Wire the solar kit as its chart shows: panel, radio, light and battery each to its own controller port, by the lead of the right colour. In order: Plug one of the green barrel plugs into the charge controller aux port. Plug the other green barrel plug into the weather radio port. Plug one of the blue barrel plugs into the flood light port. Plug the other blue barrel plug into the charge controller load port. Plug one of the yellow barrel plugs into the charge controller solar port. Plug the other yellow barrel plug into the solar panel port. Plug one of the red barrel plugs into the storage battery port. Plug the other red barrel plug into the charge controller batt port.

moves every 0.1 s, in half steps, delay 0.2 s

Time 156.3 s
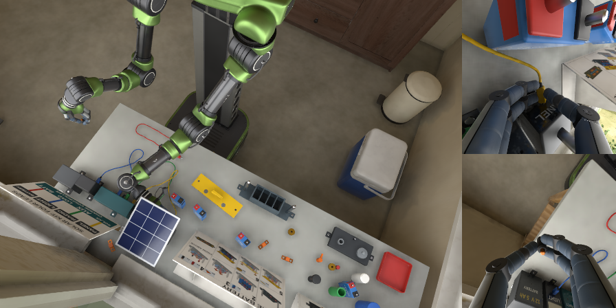C569 R361825403500600497599500517004t500490645i512511646m488512647e420821463 L460846303553577466557437447006t500515643i512492646m488493647e484800388

hold
L502500495
L504500500
L507500505
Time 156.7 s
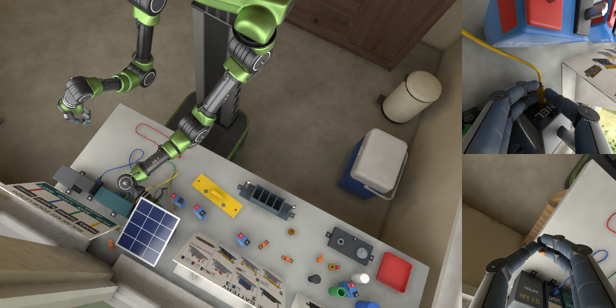C569 R361825403500600497599500517004t500490645i512511646m488512647e420821463 L460846303553577466557437446006t500515643i512492646m488493647e484800388

L508500507
hold
hold
hold
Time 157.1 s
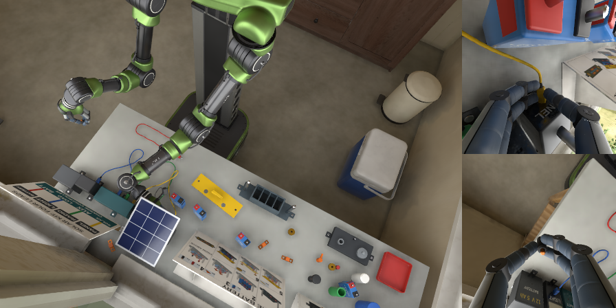C569 R361825402500600497599500517004t500490645i512511646m488512647e420821463 L460846303553578465557437447005t500515643i512493646m488494647e485801389

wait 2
L504500503
L502500499
hold
L502500499
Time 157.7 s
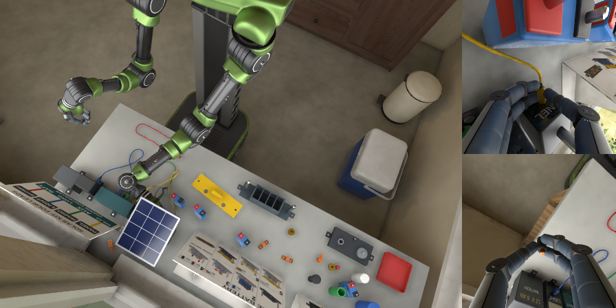C569 R361825403500600497599500517004t500490645i512511646m488512647e420821463 L460846303553578465557437447005t500515643i512493646m488494647e485802390

Rm500493497 Li500518491
Lt500485494i500511494m500513493
L503500501t500496499i500499498m500499497
Lt500503502i500490500m500489499
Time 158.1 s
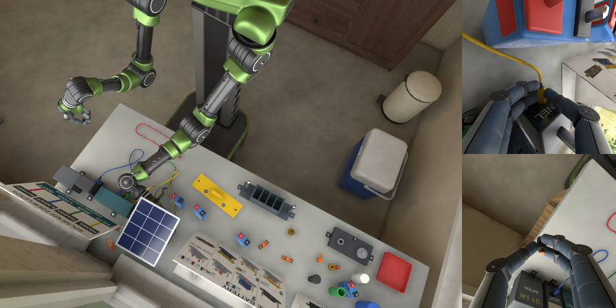C569 R361825403500600497599500517004t500490645i512511646m488512647e420821464 L460846303553577465557437447005t500515643i512493646m488493647e485801389

L504500503t500505502i500489501m500488500
Lt500505502i500490501m500489501
Lt500504502i500495501m500495501
Lt500501500i500499500m500499500
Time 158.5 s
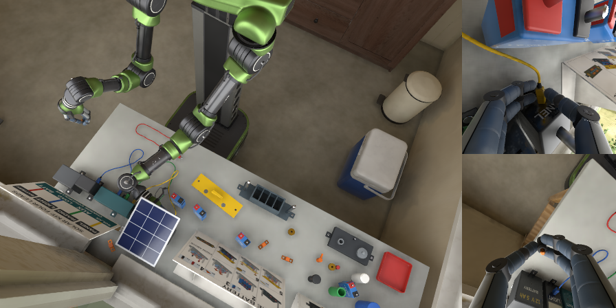C569 R361825403500600497599500517004t500490645i512511646m488512647e420821463 L461846303553577465557437447018t500519645i512484646m488484646e485801389

hold
Lt500499499
Lt500499500i500501500
hold
L503496501
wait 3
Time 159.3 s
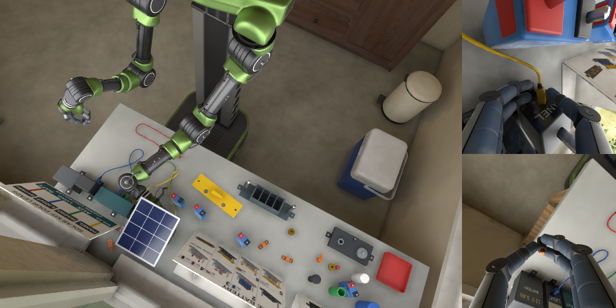C569 R361825403500600497599500517004t500490645i512511646m488512647e420821463 L461846303553577465557437446022t500520646i512481647m488481646e485802389

L494486510
L484472521
L466462539
L452460557t500502500i500498500m500499500
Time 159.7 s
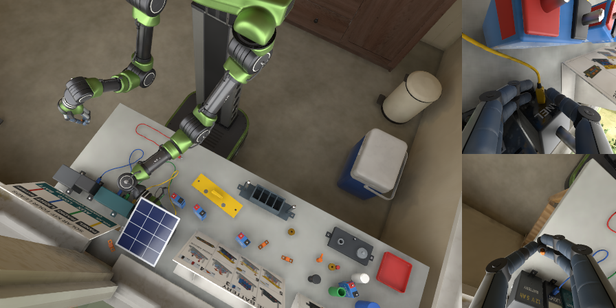C569 R361825403500600497599500517004t500490645i512511646m488512647e420821463 L460844304553578465557437446021t500520646i512481647m488481646e485802390

L449456583503504505500
L457450608506508513500i500499500
L482442627510514520500
L511436635515520526500t500504500i500496500m500496500
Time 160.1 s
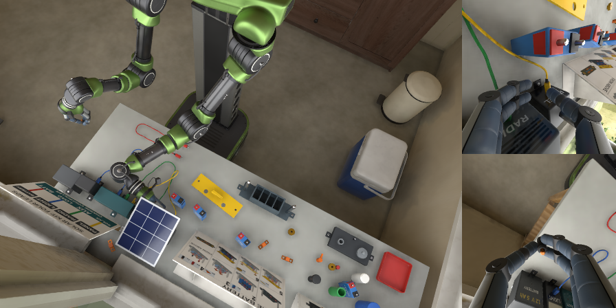C569 R361825403500600497599500517004t500490645i512511646m488512647e420821463 L452838313551578465557438446024t500521646i512480647m488480647e483802393

L543432633517522530500t500505500i500495500m500495500
L569432622519524531500
L600436591520524532500
L627444558523524533500
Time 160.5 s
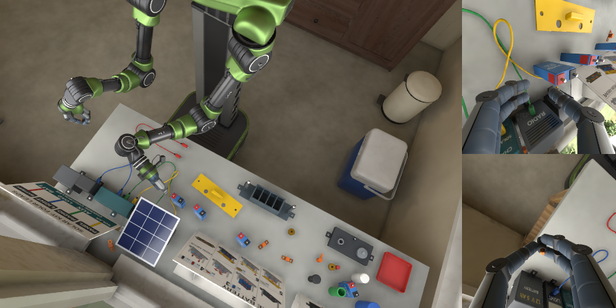C569 R361825403500600497599500517004t500490645i512511646m488512647e420821463 L455827337532589467559454433033t500526646i512476647m488476647e496816409

L643458523524524535500
L648472501526524534500
L637492484524522531500
L622508476520518528500
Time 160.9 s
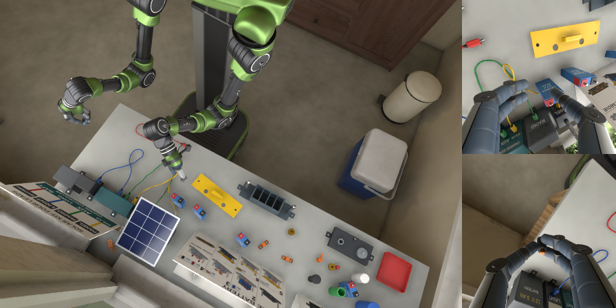C569 R361825403500600497599500517004t500490645i512511646m488512647e420821463 L472820344512596475556472422034t500526646i512475647m488475647e509821414

L600522473519516524500
L582528473515512522500
L565530475512510516500
L549526478511508513500
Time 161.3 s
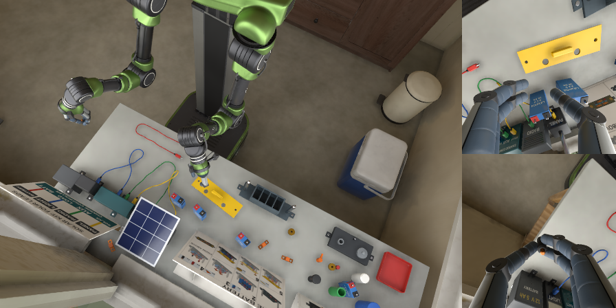C569 R361825403500600497599500517004t500490645i512511646m488512647e420821463 L493823340493599488550493413034t500526646i512475647m488475647e523824417

L531518487
hold
hold
L503500501
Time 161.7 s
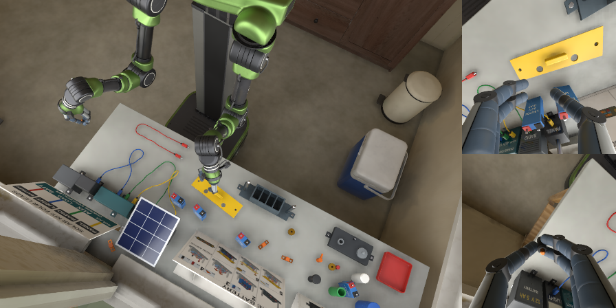C569 R362825403500600497599500517004t500490645i512511646m488512647e420821463 L499826337487599493547500412034t500526646i512475647m488475647e526825418

hold
hold
R520500486
R540502469
R570504443500494500500
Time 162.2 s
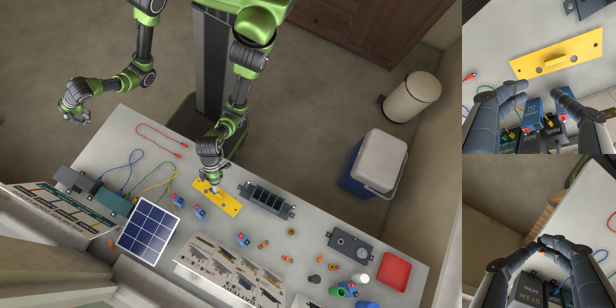C569 R362825402500600497599500517004t500490645i512511646m488512647e420821463 L499826337487599493547500412034t500526646i512475647m488475647e526825418

R595506425500486500500
R613506407500474500500
R625508396500464500500
R633508390499458498500
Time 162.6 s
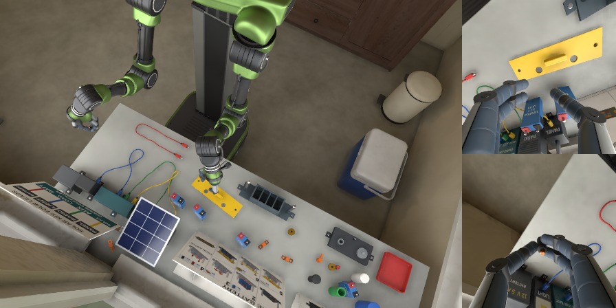C569 R375826391500600497597501523004t500490645i512511646m488512647e424820460 L499826337487599493547500412034t500526646i512475647m488475647e526825418

R637510388499456498500
R639510387499456498500
R639508387497456499500
R639508387497456499500
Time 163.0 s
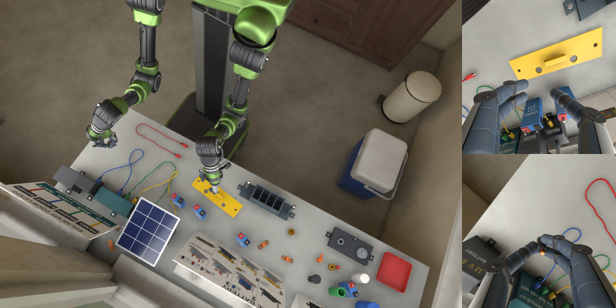C569 R397828373501600498589500545004t500490645i512511646m488512647e429819453 L499826337487599493547500412034t500526646i512475647m488475647e526825418

R637510388499456498500
R632512388499456498500
R627516391499458498500
R612524396497466499500
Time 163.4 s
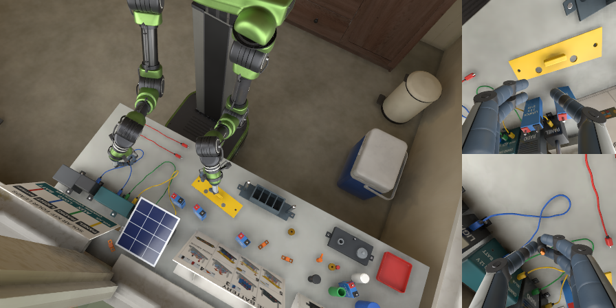C569 R417830357501600498577500563004t500490645i512511646m488512647e434816446 L499826337487599493547500412034t500526646i512475647m488475647e526825418

R595530402497476499500
R572534416
R556534428
R539530443
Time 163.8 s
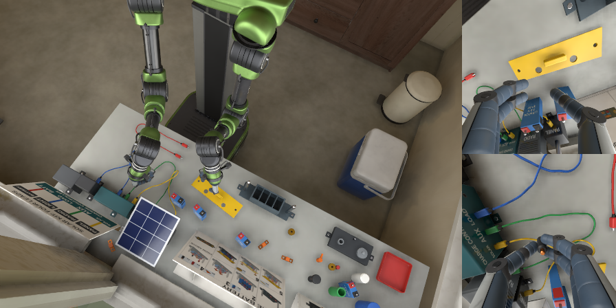C569 R436835338501600499564500577004t500490645i512511646m488512647e441808433 L499826337487599493547500412034t500526646i512475647m488475647e526825418

R526524458
R515516475
hold
R501502497499500498500
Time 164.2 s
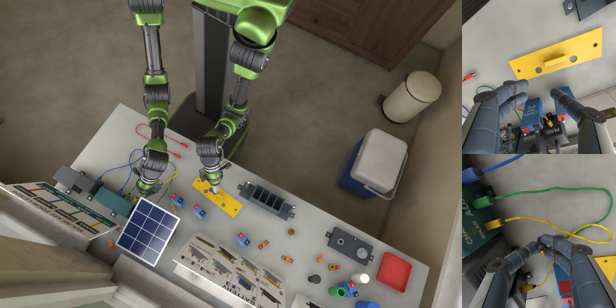C569 R442839330502600498563500577004t500490645i512511646m488512647e444804428 L499827337487599493547500412034t500526646i512475647m488475647e526825418

hold
hold
hold
hold
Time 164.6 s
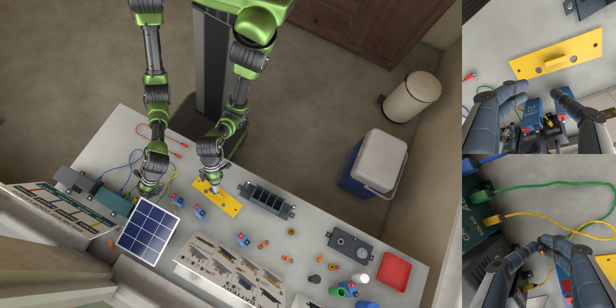C569 R442840329503600498563500577004t500490645i512511646m488512647e444803427 L499826337487599493547500412034t500526646i512475647m488475647e526825418

R499512503
R499524503
R499536503
R499540503
R499536503
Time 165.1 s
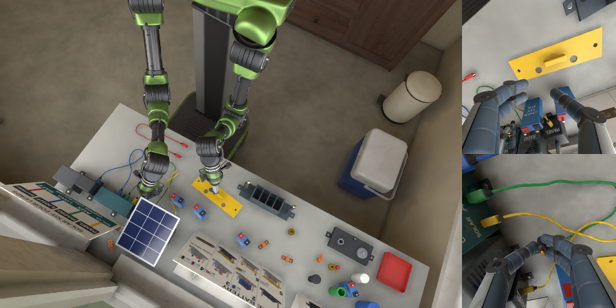C569 R442843329502600498563500577004t500490645i512511646m488512647e443804428 L499826337487599493547500412034t500526646i512475647m488475647e526825418

R500532504t500505498m500492497
R499524503
R499518503
hold
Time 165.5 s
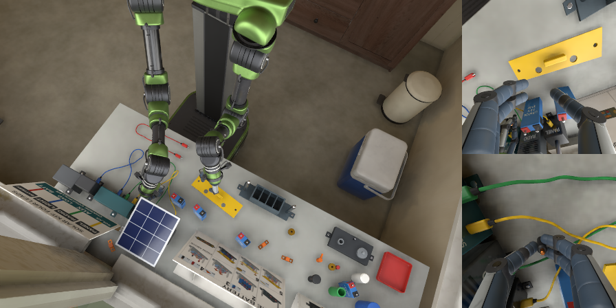C569 R442849329502600498563500577004t500490646i512511646m488512647e443805429 L499826337487599493547500412034t500526646i512475647m488475647e526825418

hold
hold
hold
Rt500503499i500498500m500496499
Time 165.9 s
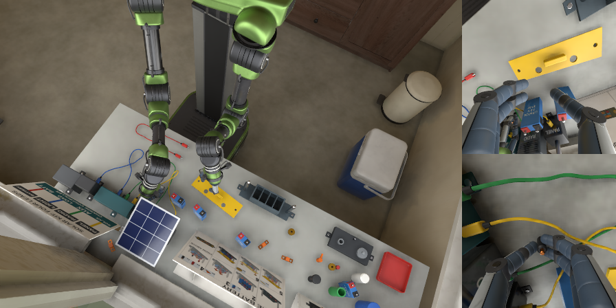C569 R442850329503600498563500577004t500490646i512511646m488512647e443805429 L499826337487599493547500412034t500526646i512475647m488475647e526825418

Rt500501500i500500501m500499500
Rt500498500i500502500m500502500
Rt500497500i500503500m500503500
Rt500496499i500504499m500504499
Rt500491500i500509500m500508500
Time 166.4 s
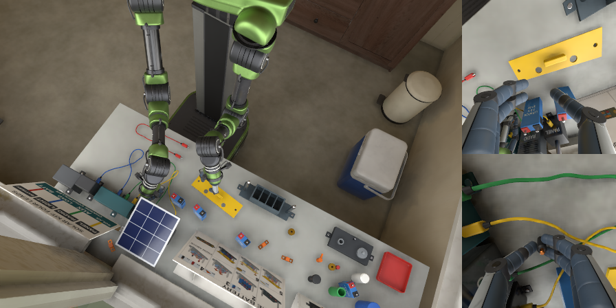C569 R442850329503600498563500577008t500488646i512513647m488514647e443805429 L499826337487599493547500412034t500526646i512475647m488475647e526825418

Rt500491500i500508500m500508500
Ri500505500m500505500
Rm500501500
hold
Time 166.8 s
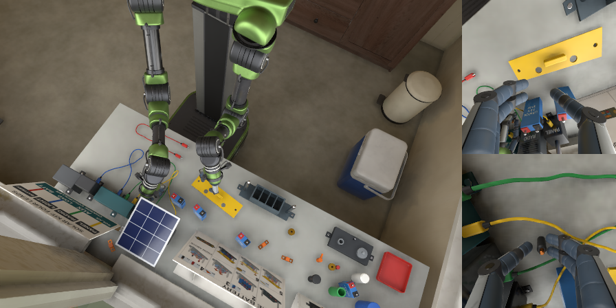C569 R442850329503600498563500577025t500479646i512521647m488521647e443805429 L499826337487599493547500412034t500526646i512475647m488475647e526825418

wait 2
R499476503
R499452503
R500414504
R503390514
